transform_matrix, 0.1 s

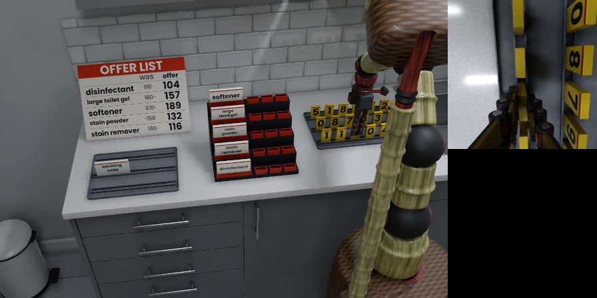R 531 -253 56, 1 0 -100, 94 -35 1, 11. Base. Camera -540 814 1142, 70 -33 -63, -45 -89 -3
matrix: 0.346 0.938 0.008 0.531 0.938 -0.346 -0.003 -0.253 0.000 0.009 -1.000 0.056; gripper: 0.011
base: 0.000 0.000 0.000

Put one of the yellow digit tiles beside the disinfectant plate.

matrix: 0.346 0.938 0.008 0.530 0.938 -0.346 -0.003 -0.253 0.000 0.008 -1.000 0.067; gripper: 0.000
